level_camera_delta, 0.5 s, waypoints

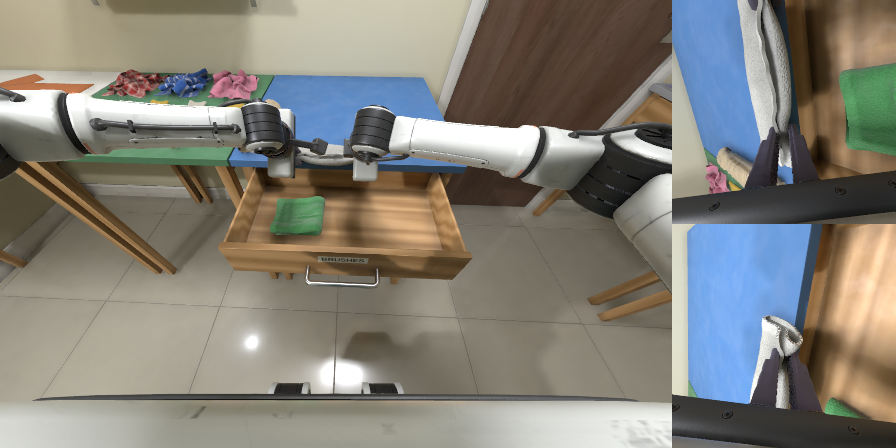R 65 370 509, 3 70 71, -3 71 -70, 13. L -106 368 518, 3 70 71, -3 71 -70, 15. Base. Head 0 52. Camera 1185, 0 78 62, 100 0 0

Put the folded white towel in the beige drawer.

R501496505499500500492 L500495505500500500493 B500500500 E501500
